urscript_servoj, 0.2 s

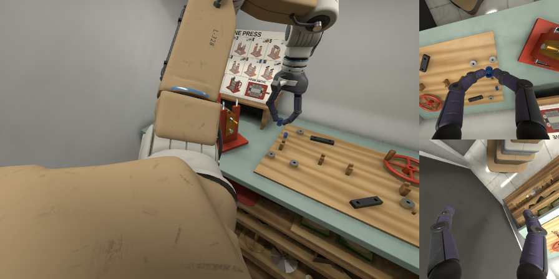R joints 161 17 -127 96 -77 61 65, 347 -215 298, 0 0 -100, 0 100 0, 126, tips 0 -74 146, 0 74 147. L joints -15 139 3 87 -68 46 52, 347 539 193, 1 0 -100, -58 81 0, 11, tips 0 14 146, 0 -13 146. Torso joints 395. Base. Head 80 36. Camera 47 88 479, 14 79 -59, 99 -17 0
servoj([2.8066, 0.2942, -2.2079, 1.6780, -1.3414, 1.0721, 1.1306]) # right
rq_move(0) # right
set_thumb([0.000, -0.074, 0.146]) # right
set_index([0.000, 0.074, 0.147]) # right
servoj([-0.2665, 2.4216, 0.0595, 1.5210, -1.1937, 0.8061, 0.9101]) # left
rq_move(234) # left
set_thumb([0.000, 0.014, 0.146]) # left
set_index([0.000, -0.013, 0.146]) # left
set_torso([0.395])
set_base([0.000, 0.000, 0.0000])
set_head([1.3989, 0.6316])

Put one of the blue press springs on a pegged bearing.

servoj([-0.1927, 2.4796, -0.1013, 1.4323, -1.2323, 0.9147, 0.6378]) # left
rq_move(255) # left
set_thumb([0.000, 0.009, 0.144]) # left
set_index([0.000, -0.005, 0.144]) # left
set_base([0.000, 0.000, 0.0003])
